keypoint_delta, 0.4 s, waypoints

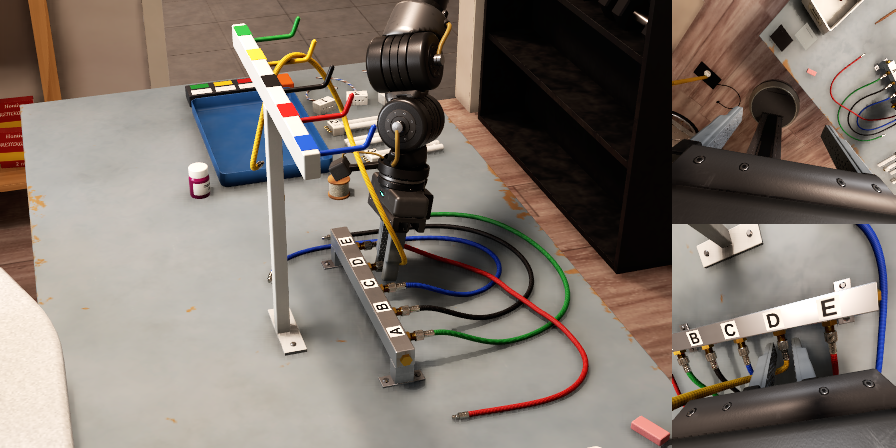R 58 854 1288, -15 97 -21, -26 16 95, 22. L 479 484 968, 0 100 0, -78 0 63, 110. Camera 892, -1 52 85, 100 1 0

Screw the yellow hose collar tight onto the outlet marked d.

R509499466473511581480488556 L499500500
